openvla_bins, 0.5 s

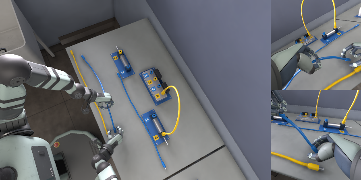R -117 219 957, -24 -42 87, 96 -26 13, 29, tips 12 19 104, 20 60 105, 5 60 105, -8 33 55. L -138 92 904, 15 66 74, -91 39 -17, 0, tips 14 -30 92, 16 -44 92, 5 -38 52, -8 -36 47. Base. Camera 1009, 5 -31 -95

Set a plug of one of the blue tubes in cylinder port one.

130 129 124 133 127 127 92 128 128 128 128 128 128 128 128 128 128 128 128 128 128 128 128 128 128 0 128 128 128 128 128 128 128 128 128 128 128 128 128 128 128
